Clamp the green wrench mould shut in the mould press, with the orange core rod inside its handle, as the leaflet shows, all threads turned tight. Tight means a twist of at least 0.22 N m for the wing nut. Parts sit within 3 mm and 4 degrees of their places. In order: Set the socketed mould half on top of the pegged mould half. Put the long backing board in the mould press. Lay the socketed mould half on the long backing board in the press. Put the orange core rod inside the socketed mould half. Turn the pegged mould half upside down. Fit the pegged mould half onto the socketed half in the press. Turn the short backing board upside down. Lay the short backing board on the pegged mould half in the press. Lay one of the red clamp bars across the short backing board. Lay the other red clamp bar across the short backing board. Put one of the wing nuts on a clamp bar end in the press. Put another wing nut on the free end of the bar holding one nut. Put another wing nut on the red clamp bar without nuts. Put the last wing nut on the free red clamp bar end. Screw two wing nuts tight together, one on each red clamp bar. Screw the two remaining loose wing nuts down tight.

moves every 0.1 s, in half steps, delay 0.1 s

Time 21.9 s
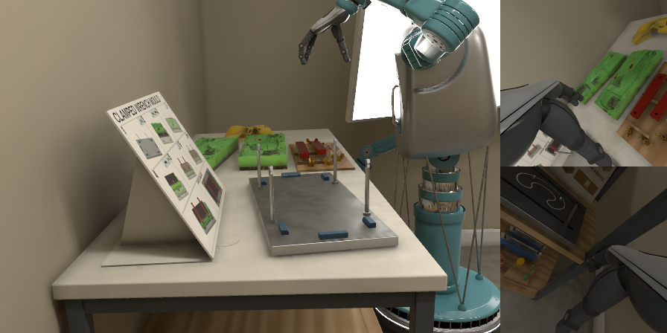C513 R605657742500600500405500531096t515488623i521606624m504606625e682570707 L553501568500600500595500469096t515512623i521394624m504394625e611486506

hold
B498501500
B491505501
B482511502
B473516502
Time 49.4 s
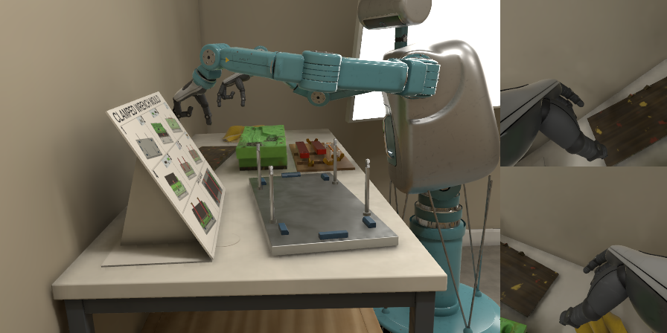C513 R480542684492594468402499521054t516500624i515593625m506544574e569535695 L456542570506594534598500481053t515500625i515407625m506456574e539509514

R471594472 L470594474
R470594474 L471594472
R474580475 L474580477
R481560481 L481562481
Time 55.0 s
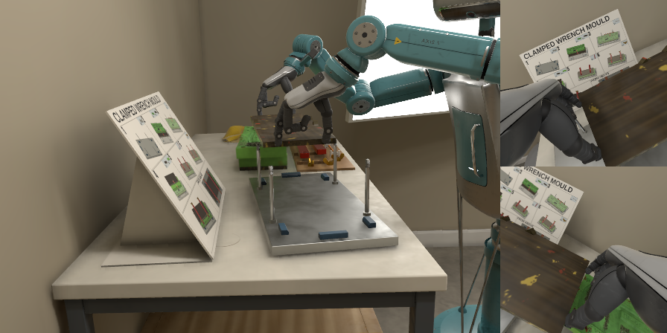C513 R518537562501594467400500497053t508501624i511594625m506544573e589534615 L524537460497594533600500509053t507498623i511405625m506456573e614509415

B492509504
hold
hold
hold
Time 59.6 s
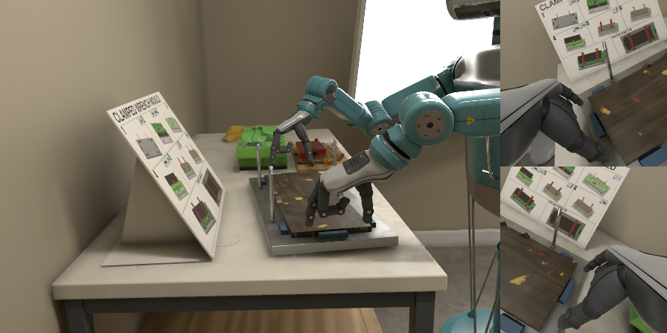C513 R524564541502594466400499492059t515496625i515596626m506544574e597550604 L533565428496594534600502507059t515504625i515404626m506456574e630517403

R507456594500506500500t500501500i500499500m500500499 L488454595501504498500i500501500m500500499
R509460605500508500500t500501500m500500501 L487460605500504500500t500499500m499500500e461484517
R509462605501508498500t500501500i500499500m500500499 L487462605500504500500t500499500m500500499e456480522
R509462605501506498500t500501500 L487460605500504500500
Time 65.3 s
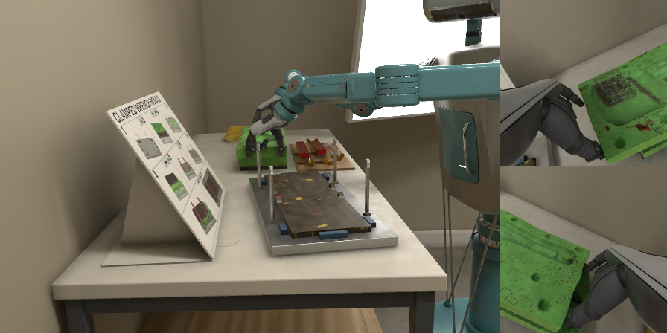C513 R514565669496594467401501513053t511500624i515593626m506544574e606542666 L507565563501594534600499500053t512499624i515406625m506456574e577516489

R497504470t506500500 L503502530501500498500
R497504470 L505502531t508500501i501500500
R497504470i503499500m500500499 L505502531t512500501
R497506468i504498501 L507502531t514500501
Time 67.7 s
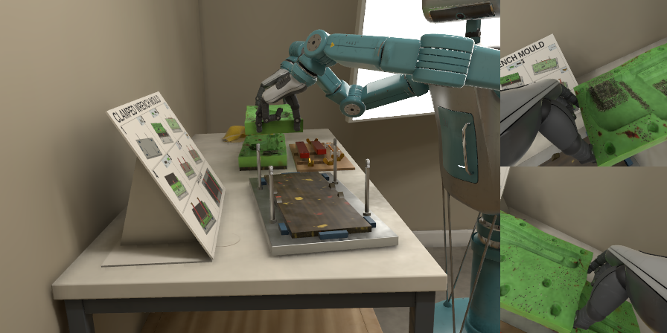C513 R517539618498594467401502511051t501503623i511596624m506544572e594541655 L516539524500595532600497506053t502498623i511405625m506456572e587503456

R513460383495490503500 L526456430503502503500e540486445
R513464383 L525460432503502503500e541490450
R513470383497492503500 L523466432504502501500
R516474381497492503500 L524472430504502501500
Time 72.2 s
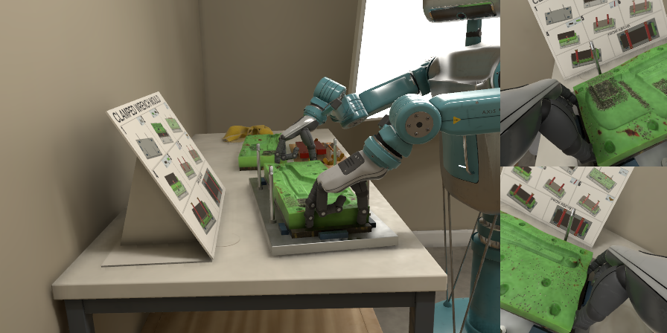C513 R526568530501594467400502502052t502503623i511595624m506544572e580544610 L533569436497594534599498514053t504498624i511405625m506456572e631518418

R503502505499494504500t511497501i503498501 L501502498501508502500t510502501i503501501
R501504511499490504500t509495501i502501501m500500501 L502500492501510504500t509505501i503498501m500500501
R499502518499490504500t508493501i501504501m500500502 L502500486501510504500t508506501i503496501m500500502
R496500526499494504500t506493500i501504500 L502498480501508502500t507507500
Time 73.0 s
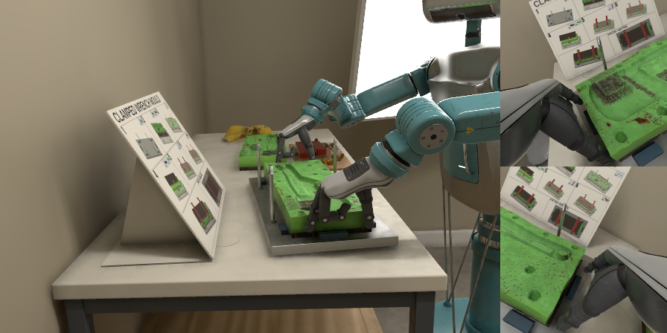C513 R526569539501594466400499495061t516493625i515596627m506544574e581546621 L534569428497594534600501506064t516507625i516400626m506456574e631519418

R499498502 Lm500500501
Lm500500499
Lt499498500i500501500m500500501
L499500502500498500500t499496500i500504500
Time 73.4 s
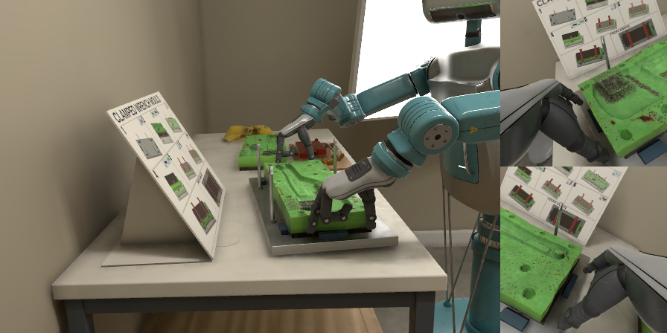C513 R526569540501594466400499495060t515494625i515594627m506544574e581545622 L534569427497594534600501506061t515505625i515401626m506456574e631519418

L499500504501496498500t500496500
L498500506501492498500t500497500i500503500
L498500508499492498500t501500500i500499500m500500499
L499500510499492498500i500499500
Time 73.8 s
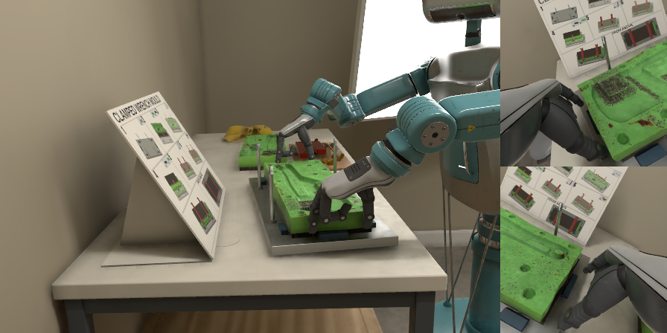C513 R526569540501594466400499495060t515494625i515594627m506544574e581545621 L534569428497594534599500510055t515500625i515405626m506456575e631518418

L500500515501494498500t500501500
L498500520t501500500i500501500
L499500525m500500499
L499502525
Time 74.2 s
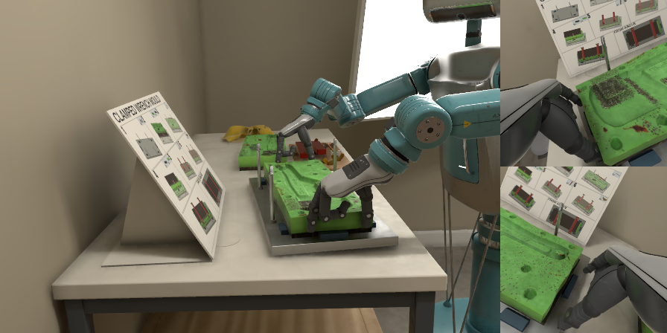C513 R526568540501594466400499495060t515494625i515594627m506544574e581545621 L534569430497594534599499513055t509501624i515405626m506456574e631518418

L497502524
L497502524m500500499
L497502524
hold
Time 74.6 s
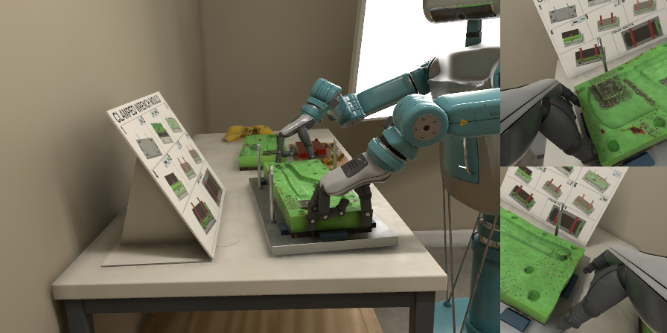C513 R526568540501594466400499495060t515494625i515594627m506544574e581545621 L533569432497594533599498514055t506500624i513405625m506456573e631518418

hold
L499504504501506502500
L501504490501510504500t509501501i503499500
L503502476501508504500t507503501i502498500m500500501
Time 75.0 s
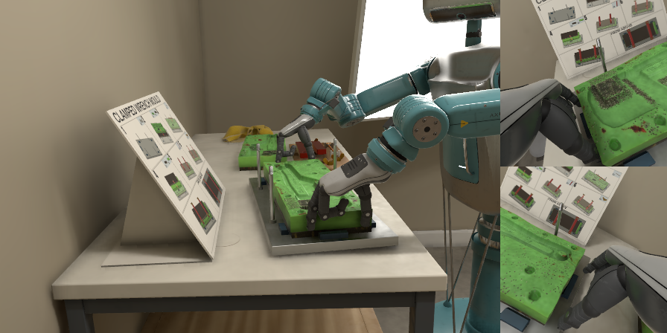C513 R526568540501594466400499495060t515494625i515594627m506544574e581545621 L533569431497594534599499511056t509501624i513405625m506456572e631518418

R500500500 L504500468499506502500t504504500i501496500m500500502
L503498476
L500498492
hold
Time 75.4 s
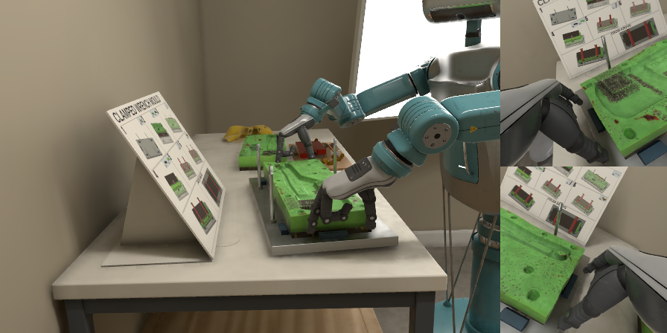C513 R526568540501594466400499495060t515494625i515594627m506544574e581545622 L534569426497594534600501507061t515505624i515401625m506456574e631519418

hold
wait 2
R500480500 L501494498
R499458502t500502500i500505499 L501486498
R500444513502498499500t500507500i500499499 L500478500
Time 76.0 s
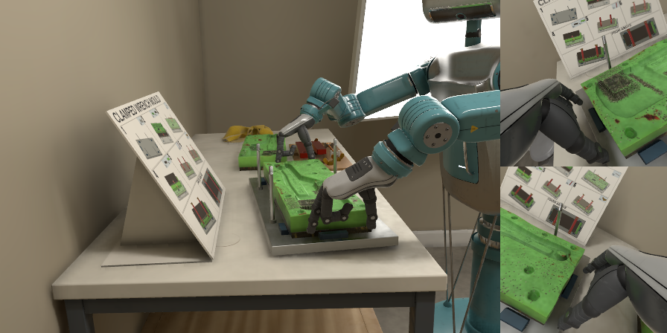C513 R526567540501594466400499495060t515494625i515594627m506544574e580545621 L534568426497594534600501507062t515505624i515401625m506456574e631519418

R499444529504498499500t500511500i500495499 L499474502
R498454560506500500500t500510500i500493499 L500474500
R498468587510500501500t500509499i500493499 L500474500
R497474599513500500500t500509499i500491499 L500470500
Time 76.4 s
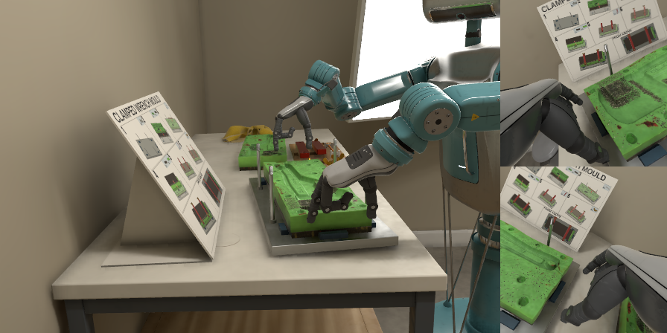C513 R526556547501595468400499494048t515504625i515590626m506544574e579539625 L534563426497594534600501507062t515505624i515401625m506456574e631518418

R497476599513500500500t500510500i500489500e515476567 L499470502
R497476597513500500500t500511500i500488500e519474567 L500472500
R497476599513500500500t500510500i500488500 L500470500
R499476600513500500500t500509500i500488500 L498466499
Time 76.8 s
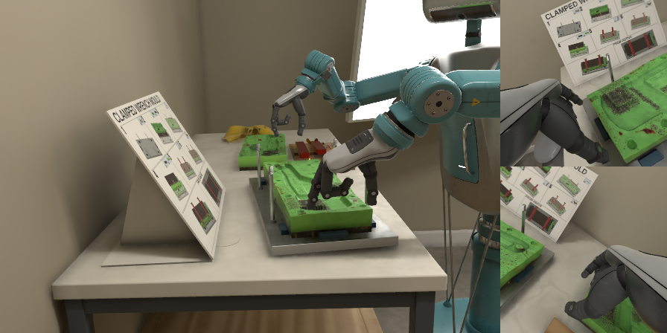C513 R525550569500597477400499494031t515515624i515578625m506544574e582535640 L534557426497594534600501507062t515505624i515401625m506456574e631516418

R499476600511500499500t500508500i500488500 L498466499
R497476599511500499500t500509500i500495500 L500466500
R497476599513500500500t500502500i500497500 L500466500
R497476597513500500500t500503499i500495499m500500499 L500466500
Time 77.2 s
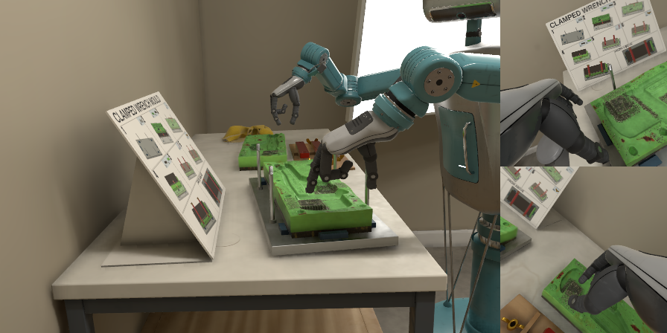C513 R525545591500599485400499494014t515526624i515565626m506544574e588531652 L534550426497594534600501507062t515505624i515401625m506456574e630515418

R497476597513500500500t500501500i500497500m500500501 L500464500
R497476599513500500500t500502500m500500501 L500464500
R497478597513500500500t500506499i501495499m500500499e532476539 L499466502
R498480583510500501500t500503500i499500500m500500499 L499472502
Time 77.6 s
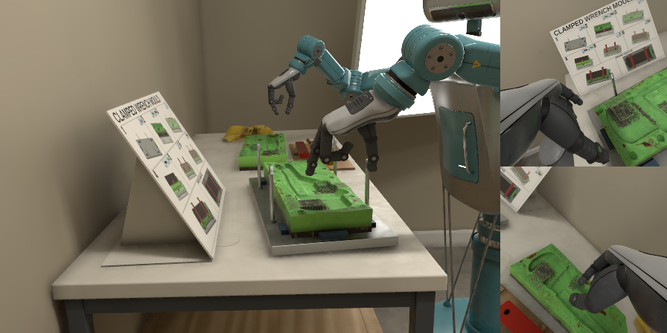C513 R524540613500600494400500493010t515528624i515563625m506543575e595527661 L534542426497594534600501508062t515505624i515401625m506456574e629513418

R500484563508500500500t500503499i500496499 L500478500
R500492534t500499501i500503501m500500501
R499496510i500502500
L500500500
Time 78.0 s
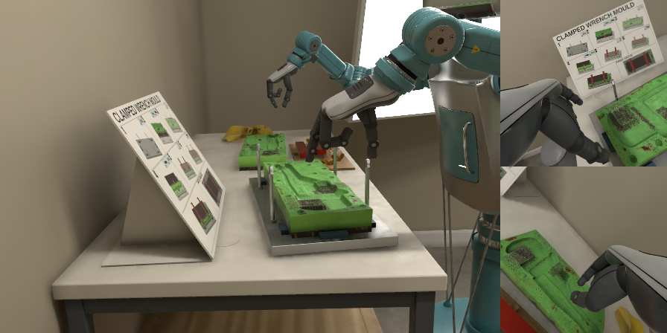C513 R524537626500600500400500493005t515532624i516560625m506543574e599524666 L534537426497594534600501507062t515505624i515401625m506456574e628512419

R500500500
B500501500
B498506499
B496515497
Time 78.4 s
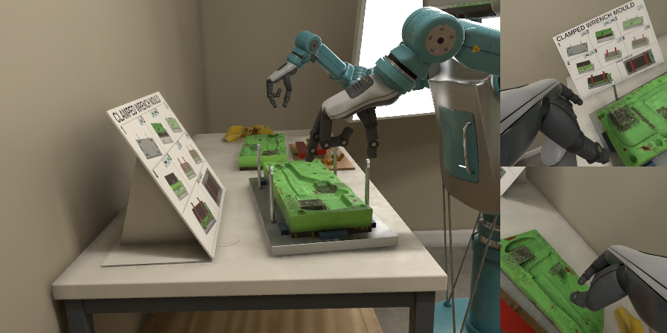C513 R524537627500600500400500493008t515531625i516562625m506544574e599524666 L534537426497594534600501507062t515505624i515401625m506456574e628512419

B494526495
B491537494
B489546493
B487552491
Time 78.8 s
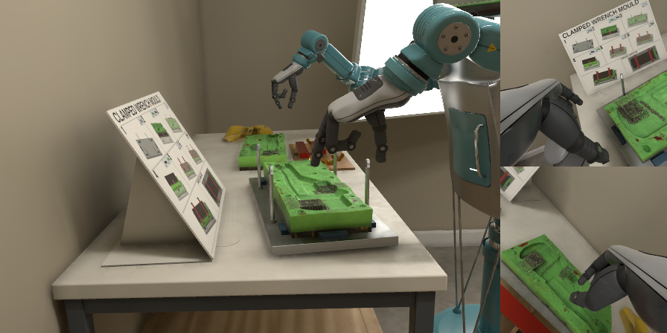C513 R529537616500600500400500495008t515531625i516562625m506544574e604524657 L535537416498594533600501506062t515505624i515401625m506456574e629512409

B486557490
B485561489
B485563489
B485562489
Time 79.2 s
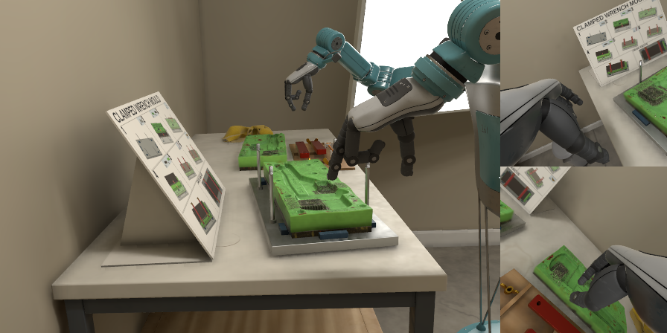C513 R538537595500600500400500498008t515531625i516562625m506544574e613524634 L538537394499594534600501503062t515505624i515401625m506456574e632512385

L500500500 B486560490
B487556490
B488550491
B489542493
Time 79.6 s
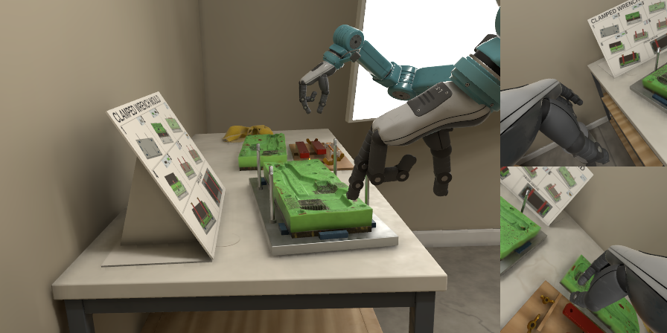C513 R546537573500600500400500501008t515531625i516562625m506544574e623524609 L540538372500594534600501499062t515505624i515401625m506456574e633512360

B492533494
B494523496
B497512498
hold
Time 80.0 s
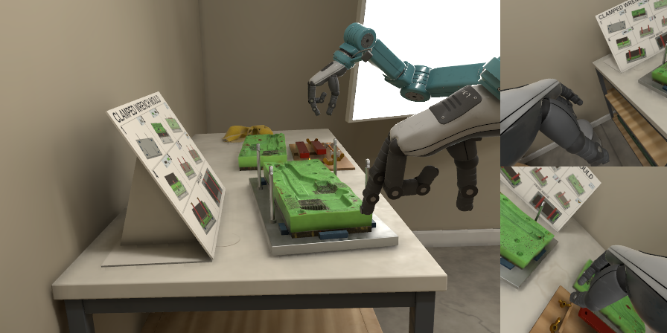C513 R550537561500600501400500503008t515531625i516562625m506544574e628524595 L541538361500594534600501498062t515505624i515401625m506456574e634512346

hold
hold
hold
hold
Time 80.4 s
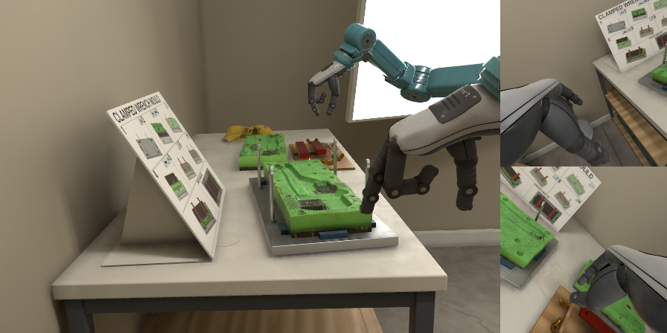C513 R550537562500600500400500503008t515531625i516562625m506544574e629524594 L541537361500594534600501498062t515505624i515401625m506456574e634512345

hold
R506510523
R511522547
R516532572
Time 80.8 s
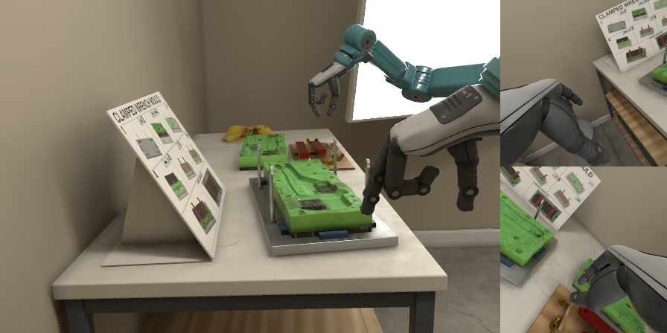C513 R551538565500600500400500503008t515531625i516562625m506544574e630524595 L541537361500594534600501498062t515505624i515401625m506456574e634512345

R518538585
R520540590
R520542592
R520540592
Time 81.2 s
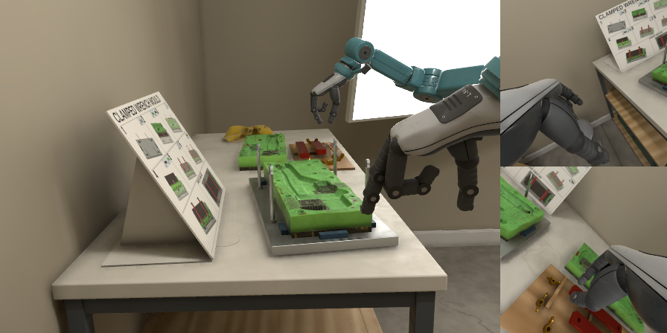C513 R555546583500600500400500503008t515531625i516562625m506544574e641526601 L541537361500594534600501498062t515505624i515401625m506456574e634512345

R520540590
R520540590
R520542590
R520542590
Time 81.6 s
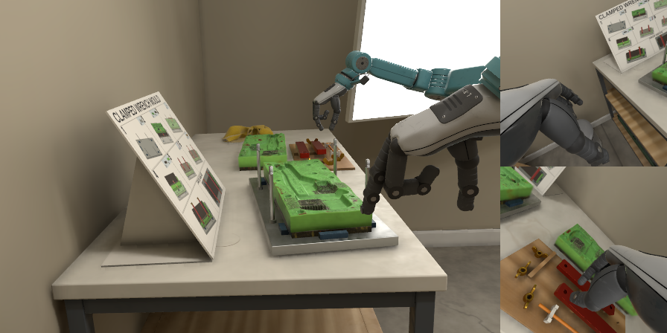C513 R559555603500600500400500503008t515531625i516562625m506544574e651526605 L541537361500594534600501498062t515505624i515401625m506456574e634512345

R519540587
R516534576
R513526559
R507514531
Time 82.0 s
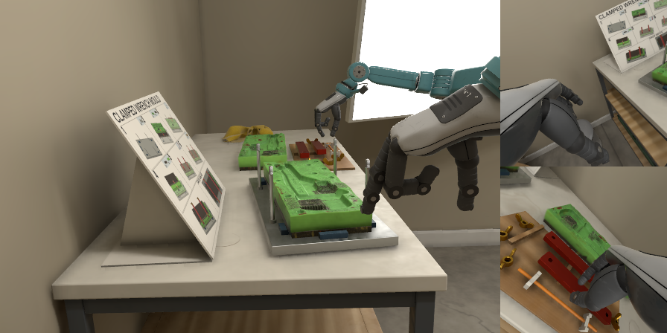C513 R563563620500600500400500503008t515531625i516562625m506544574e656526606 L541537361500594534600501498062t515505624i515401625m506456574e634512345

hold
R500500500
hold
R501504496
R509522484
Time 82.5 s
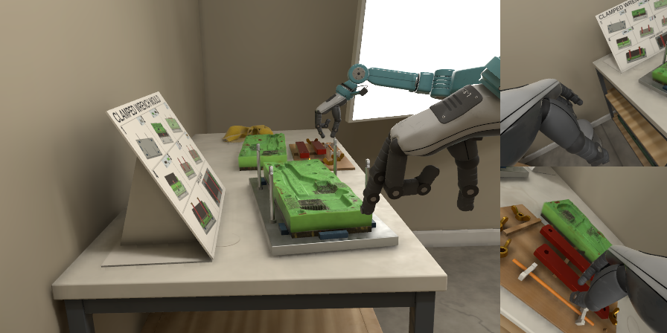C513 R564564623500600500400500503008t515531625i516562625m506544574e656527606 L541537361500594534600501498062t515505624i515401625m506456574e634512345

R516542474500502500500
R515550479
R507546490e510498503
R501528496
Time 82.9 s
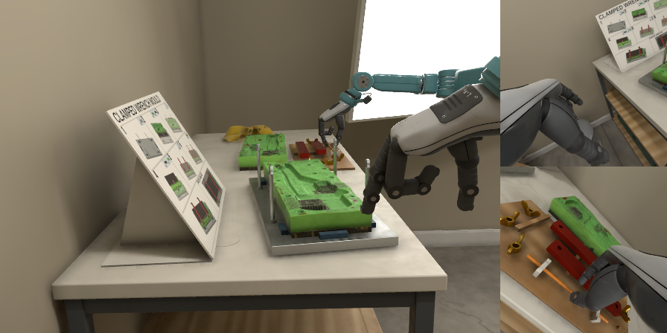C513 R566572619500600501400500504008t515531625i516562625m506544574e661527607 L541537361500594534600501498062t515505624i515401625m506456574e634512345

R500510500
hold
Rt500504500i500500501
Rt500506500i500497501
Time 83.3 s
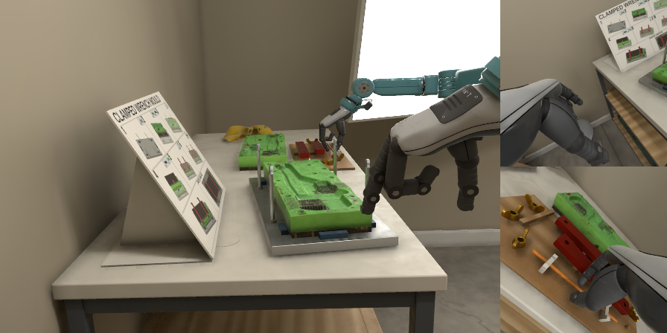C513 R566575618500600500400500504007t515531625i516561625m506544574e661526608 L541537361500594534600501498062t515505624i515401625m506456574e634512345

Rt500506500
Rt500506500i501494500
Rt500505500i501493500
Rt500505500i501494500
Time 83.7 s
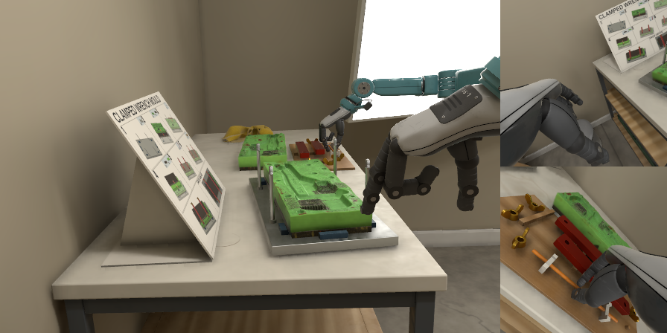C513 R566575618500600500400500504000t515537625i516558626m506544574e661526608 L541537361500594534600501498062t515505624i515401625m506456574e634512345

R500498500t500502499i500497499
R500488500t500507497i501493497m500500499
R500476500t501512495i502489495m500500497
R500462500t501514495i502487495
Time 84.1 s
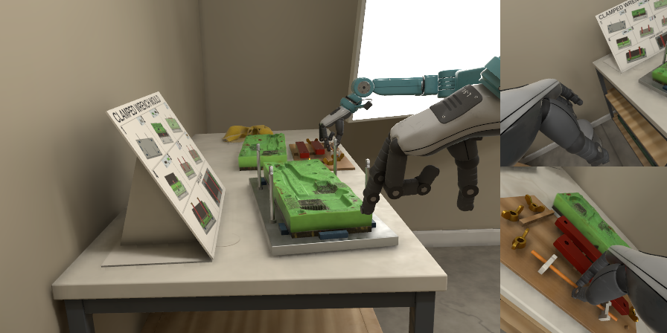C513 R566574618500600500400500504000t515538625i516555626m506544574e661526608 L541537361500594534600501498062t515505624i515401625m506456574e634512345

R498454493i502487495m500500497
R489452469m500500497
R478454443498498499500m500500497
R472458427m500500497
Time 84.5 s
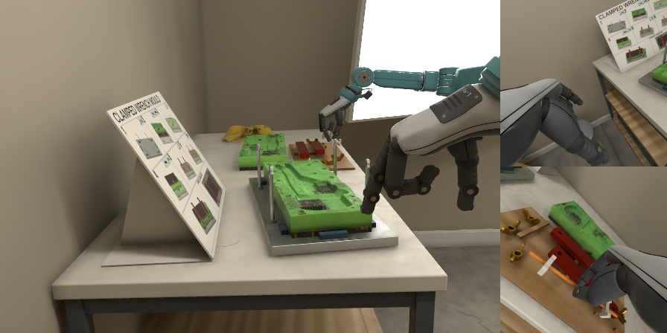C513 R565565616500600500400500504000t515539624i516555626m506544571e660525608 L541537361500594534600501498062t515505624i515401625m506456574e634512345

R468462419500498500500
R467462417t502513495m500500497
R467462417500496500500
R469462417
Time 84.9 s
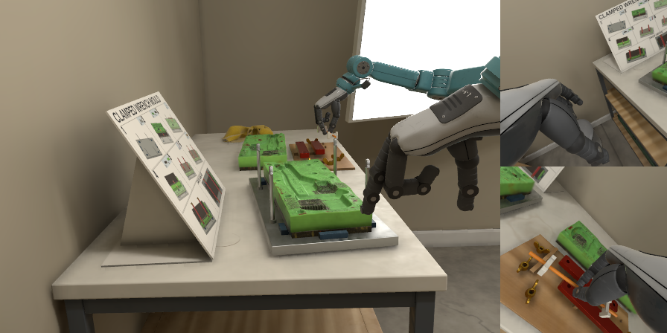C513 R559556599500600500400500503000t515540624i516555626m506544568e652527605 L541537361500594534600501498062t515505624i515401625m506456574e634512345

R469462417m500500497e446496479
R469462417500498500500
R469462417
R467466417500498500500m500501498
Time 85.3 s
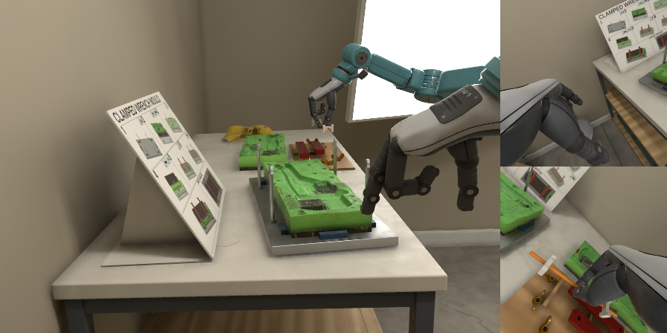C513 R552548581500600500400500501000t515540624i516555626m506544564e640527601 L541537361500594534600501498062t515505624i515401625m506456574e634512345

R467468417500496500500
R469474417
R469482417
R468492415499498502500
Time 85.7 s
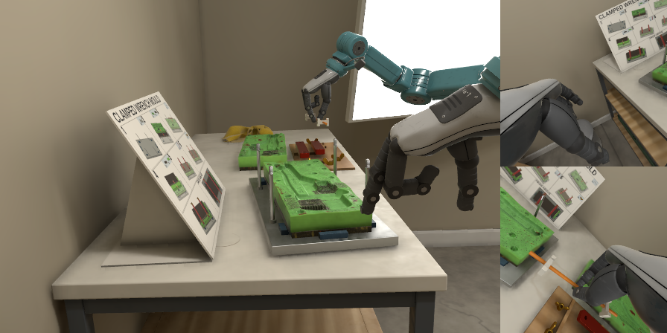C513 R545541563500600500400500499000t515540624i516555626m506545562e627526592 L541537361500594534600501498062t515505624i515401625m506456574e634512345

R468502415
R468514415500498500500
R468520415500496500500
R468526415e462502446
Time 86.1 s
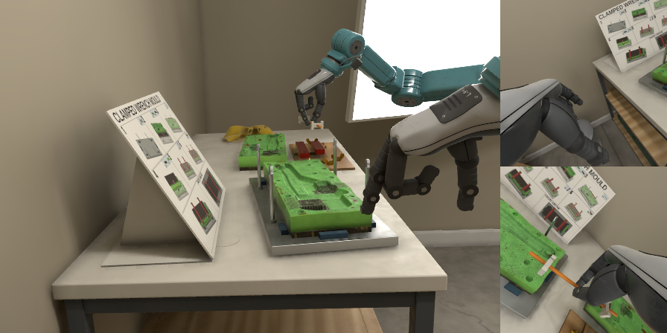C513 R538541545500600500400500498000t515540624i516555626m506545562e616526581 L541537361500594534600501498062t515505624i515401625m506456574e634512345

R468526415e465502445
R468528413499498502500e464504439
R466528412t503512496
R468528415500498500500
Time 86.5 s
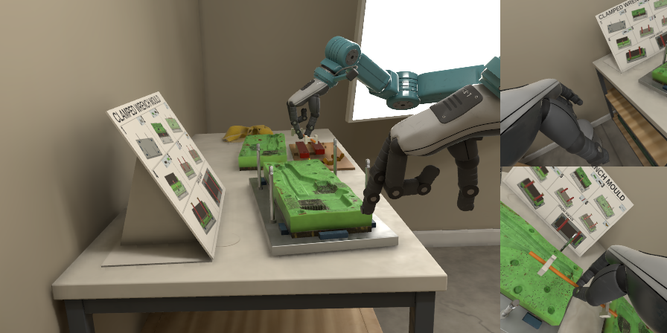C513 R531547526500600500400500496000t515540624i516555626m506545562e608527569 L541537361500594534600501498062t515505624i515401625m506456574e634512345

R468528415500496500500
R468528413
R470526415499498502500
R474522429
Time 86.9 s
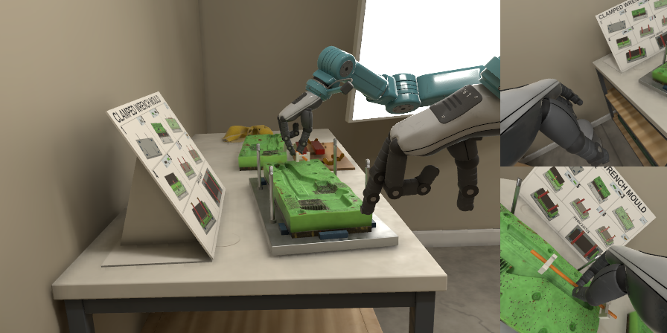C513 R523553507501600500400501494000t516539624i516555626m506545562e601527553 L541537361500594534600501498062t515505624i515401625m506456574e634512345

R479518445499498502500
R488510471
R497502491
hold
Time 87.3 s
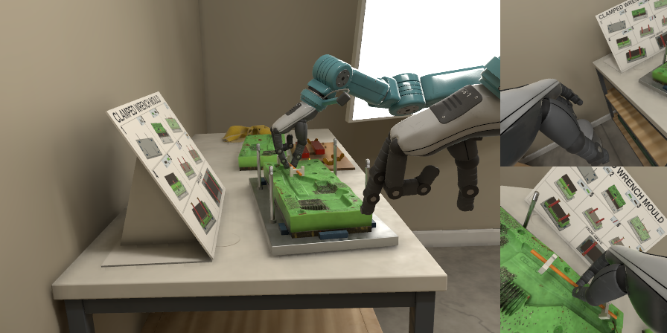C513 R519557495500600500400500492000t516539624i516555626m506545562e599526541 L541537361500594534600501498062t515505624i515401625m506456574e634512345

hold
R501510496500504500500
R505518491500508500500
R505522489500508500500
